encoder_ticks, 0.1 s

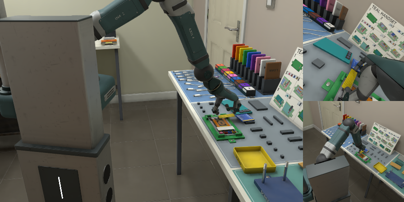R joints 63 51 106 -14 14, 346 -507 33, 14 4 -99, 28 -96 0, 38, tips 16 10 115, 15 83 115, 6 44 74. Torso joints 678. Base. Camera -832 -452 573, 90 20 -38, 21 -98 -3
2762,2626,3251,1884,2202,38,16,10,115,15,83,115,6,44,74,678,0,0,2048

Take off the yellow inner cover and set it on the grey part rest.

2763,2630,3238,1902,2195,38,15,10,115,15,83,115,6,44,74,678,0,0,2048
